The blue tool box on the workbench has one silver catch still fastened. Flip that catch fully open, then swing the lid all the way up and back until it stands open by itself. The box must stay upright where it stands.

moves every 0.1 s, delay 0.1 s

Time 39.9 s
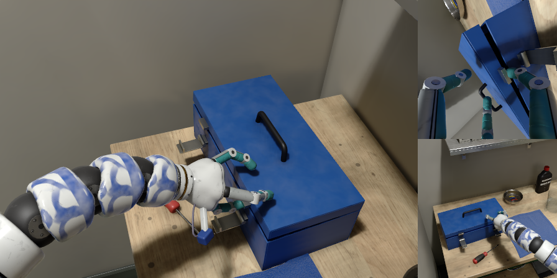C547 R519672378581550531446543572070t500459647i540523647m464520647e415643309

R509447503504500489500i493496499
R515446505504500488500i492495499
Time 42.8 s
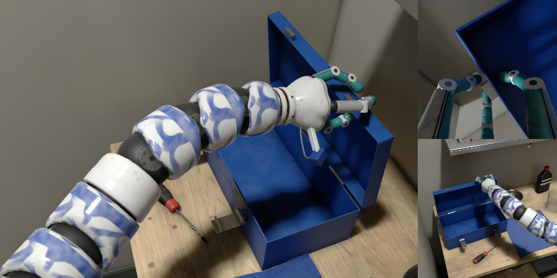C547 R565634396591522535459549577031t500480645i528516645m483509644e456631322

R526503509500500499500t500501502i494497502m500500503
R519503506t500496502i493496502m495503503
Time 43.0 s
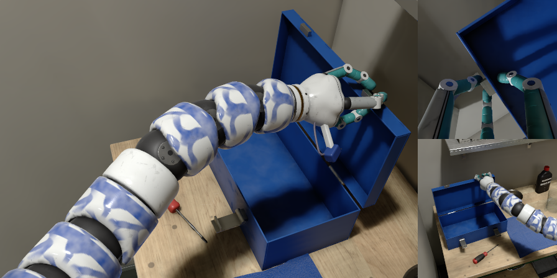C547 R570634398591521535459549577026t500482645i524514644m485508644e462630323

R513503504i493496502
R506503503t500501500i496498500m501500500
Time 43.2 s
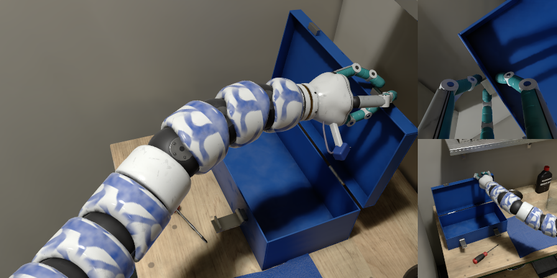C547 R574634399592520535460549577027t500479647i521512647m482510647e466629324

R502502501t500506498i498499498m507496497
Ri500500498
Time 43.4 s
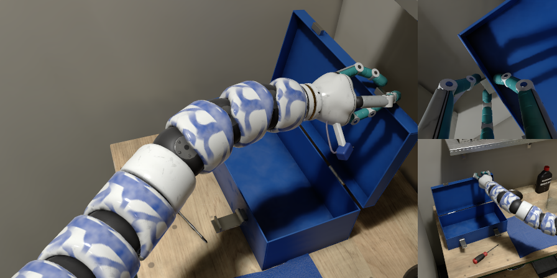C547 R575635400592520535460549577026t500479647i518511647m482510647e468628324

Rt500506498m506497498
Ri500500499m506498498
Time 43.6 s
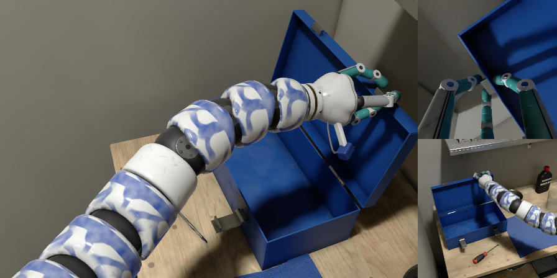C547 R575635400592520535460549577022t500481646i518510645m484508646e468628324

Rt500505498i499499499m506498498
Ri499499500
R496500499t500494501i507504502m496504501
R493500498t500477502i522513503m478515502
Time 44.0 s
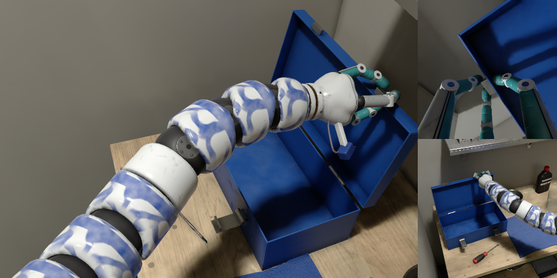C547 R575635400592520535460549577020t500482646i517510644m486507646e468628324

R485498495t500464501i531518502m466521501
R476495492t500470500i526515501m469519500
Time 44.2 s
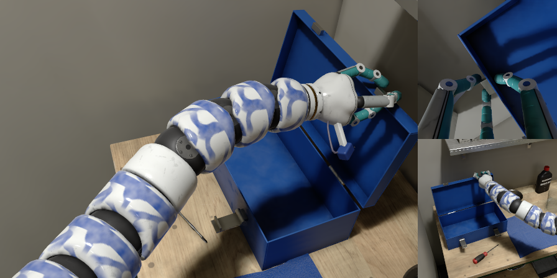C547 R575635400591521535460549577035t500474647i524514646m480510647e468628324

R463491487t500481498i516509499
R451487482m492505499
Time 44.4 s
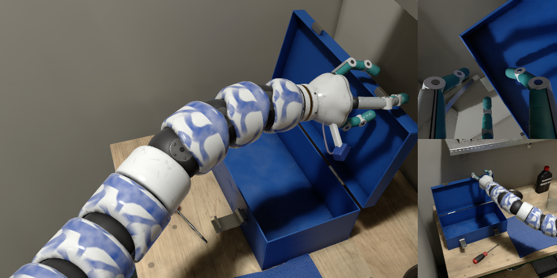C547 R572635399591521535459549577084t500450648i544525648m458524648e465629324

R441484477e435508491
R434485474
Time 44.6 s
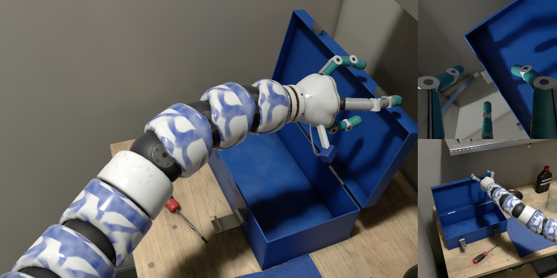C547 R566633397591521535459549577098t500443647i550529647m450529647e458631323

R432483472
R433484472
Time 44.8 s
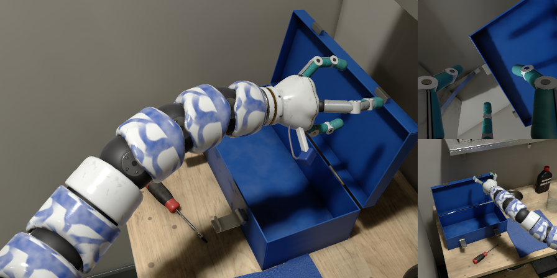C547 R553630392591521536459549577100t500442646i550529647m450529647e441632320

R439485474
R447488478
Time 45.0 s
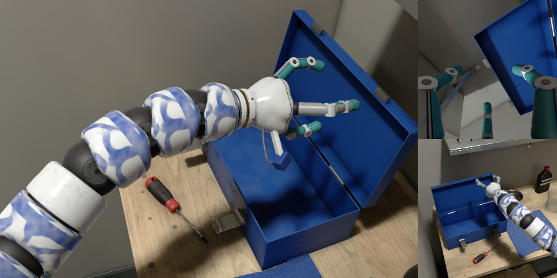C547 R545628389591521536459549577100t500442646i551529647m450529647e435632319

R460489483
R471493489
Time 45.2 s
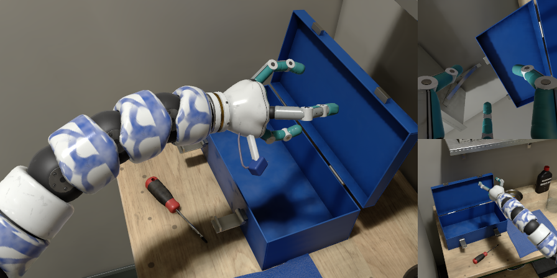C547 R537626385591521535459549577100t500442646i551529647m450529647e425632317

R483495494
hold
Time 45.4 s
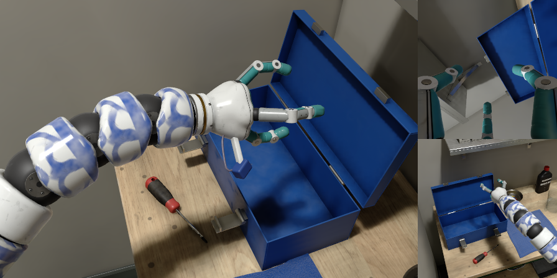C547 R531625383591521535459549577100t500442646i551529647m450529647e420632316

hold
hold
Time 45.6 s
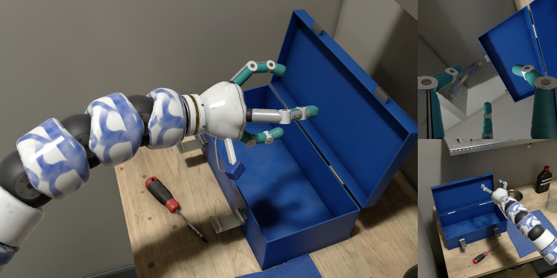C547 R529625382591521535459549577100t500442646i551529647m450529647e418632316

hold
hold
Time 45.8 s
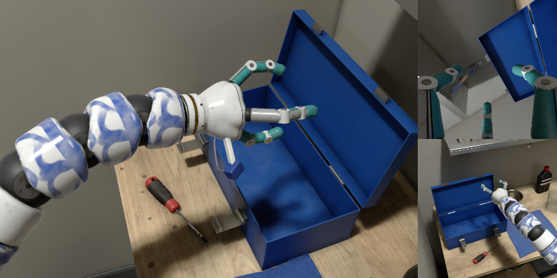C547 R529625382591521535460549577100t500442646i551529647m450529647e418632316

hold
R498499500
hold
R497499500
R498499500
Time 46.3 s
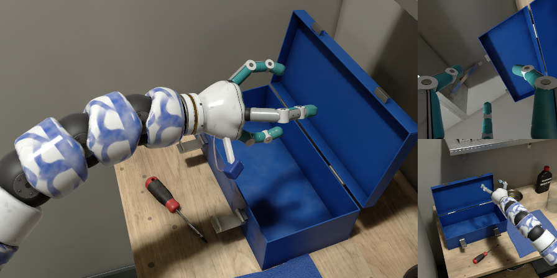C547 R529625382591521535460549577100t500442646i551529647m450529647e418632316

hold
hold
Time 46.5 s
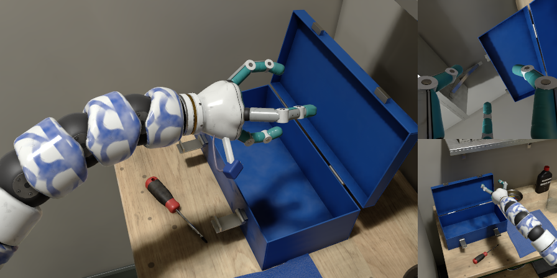C547 R529625382591521535460549577100t500442646i551529647m450529647e418632316

hold
hold
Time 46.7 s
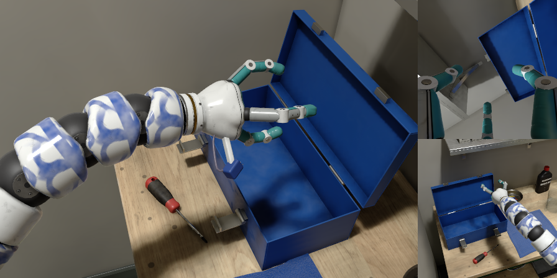C547 R529625382591521535460549577100t500442646i551529647m450529647e418632316

hold
hold
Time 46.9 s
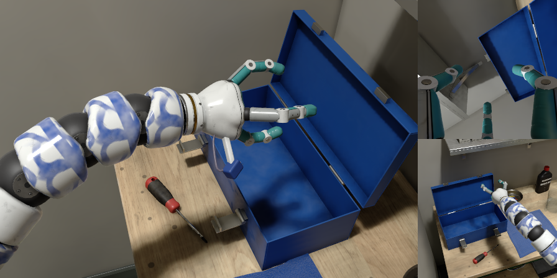C547 R529625382591521535460549577100t500442646i551529647m450529647e418632316

hold
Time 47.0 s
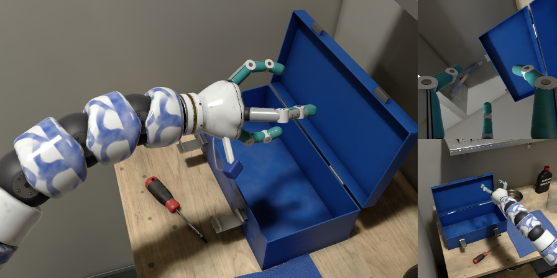C547 R529625382591521535460549577100t500442646i551529647m450529647e418632316

hold
hold
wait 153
done
